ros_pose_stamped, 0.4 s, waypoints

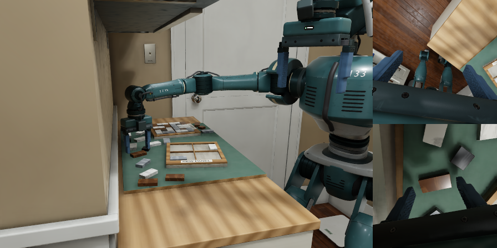R 533 -522 45, 0 0 -100, -100 4 0, 75. L 480 96 335, 0 0 -100, 0 -100 0, 110. Base. Camera 1024 361 398, -62 -74 -25, -77 64 -1
right_pose: {position: {x: 0.5328, y: -0.5221, z: 0.0447}, orientation: {x: 0.695, y: -0.719, z: 0.002, w: 0.001}}
right_gripper: {position: 0.0749}
left_pose: {position: {x: 0.4803, y: 0.0962, z: 0.3353}, orientation: {x: -1.000, y: 0.000, z: 0.000, w: 0.000}}
left_gripper: {position: 0.1100}
base: {forward: 0.0000, left: 0.0000, turn_left: 0.000}

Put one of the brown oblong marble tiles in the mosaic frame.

right_pose: {position: {x: 0.5325, y: -0.5223, z: 0.0323}, orientation: {x: 0.694, y: -0.720, z: 0.002, w: 0.001}}
base: {forward: -0.0005, left: -0.0002, turn_left: 0.000}
